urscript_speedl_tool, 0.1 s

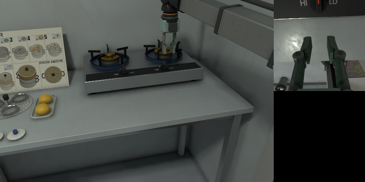R 133 335 948, 0 100 0, 98 0 21, 28. Camera 531, -1 50 87, 100 3 0

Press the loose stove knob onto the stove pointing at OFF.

halt
